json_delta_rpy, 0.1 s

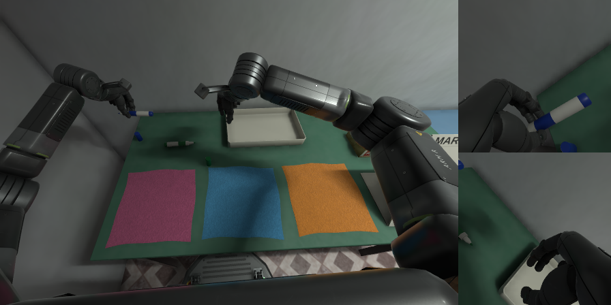R 530 -29 183, 0 1 -100, 97 26 0, 30, tips 14 25 124, 24 69 125, 6 70 125, -10 40 66, -22 40 59. L 630 336 133, 0 0 -100, -100 1 0, 13, tips 15 -32 125, 24 -60 126, 6 -61 125, -10 -43 56, -22 -42 51. Base. Head -4 52. Camera 84 -4 586, 59 -4 -81, -7 -100 0

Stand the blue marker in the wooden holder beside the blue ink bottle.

{"right": {"position": {"x": 0.3, "y": 2.1, "z": -2.2}, "grip": 0.33, "thumb": {"thumb_x": 0.8, "thumb_y": -2.2, "thumb_z": 0.0}, "index": {"index_x": 0.1, "index_y": 3.2, "index_z": 0.0}, "middle": {"middle_x": 0.0, "middle_y": 2.1, "middle_z": 0.0}}, "left": {"grip": 0.01}}
